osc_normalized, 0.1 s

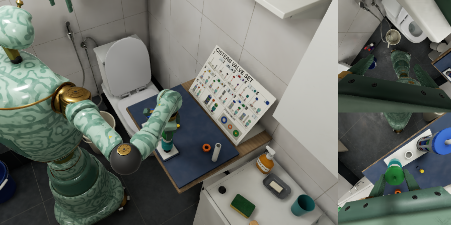R 222 -514 169, -3 2 -100, 77 64 0, 49. L 477 246 392, 0 0 -100, 0 -100 0, 110. Base. Camera -319 -826 1115, 53 30 -79, 50 -87 1

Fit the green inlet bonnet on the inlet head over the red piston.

[0.004, -0.001, -0.010, 0.011, 0.031, 0.001, 0.22, 0.000, 0.000, 0.000, 0.000, 0.000, 0.000, -1.00, 0.000, 0.000, 0.000]
